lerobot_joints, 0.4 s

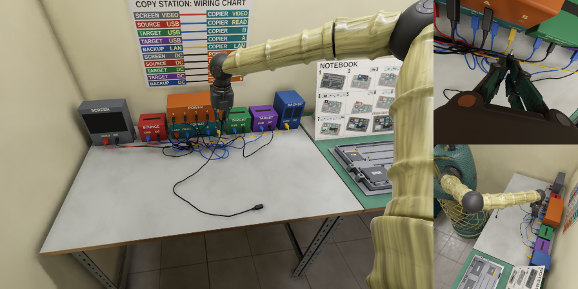R joints 126 40 45 97 -68 -67 54, 797 -267 932, 7 -2 -100, -19 -98 1, 11. Torso joints 554. Base. Head -18 40. Camera 131 -27 1413, 73 -24 -64, -31 -95 0
{"j1.pos": 125.7, "j2.pos": 40.3, "j3.pos": 45.1, "j4.pos": 97.5, "j5.pos": -68.3, "j6.pos": -66.9, "j7.pos": 54.1, "grip.pos": 10, "t1.pos": 554.5, "forward.pos": 0.0, "left.pos": 0.0, "turn_left.pos": 0.0, "pan.pos": -18.3, "tilt.pos": 40.0}

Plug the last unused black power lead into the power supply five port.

{"j1.pos": 125.6, "j2.pos": 40.3, "j3.pos": 45.2, "j4.pos": 97.2, "j5.pos": -68.5, "j6.pos": -66.7, "j7.pos": 53.1, "grip.pos": 8, "t1.pos": 554.5, "forward.pos": 0.0, "left.pos": 0.0, "turn_left.pos": 0.0, "pan.pos": -18.3, "tilt.pos": 40.0}
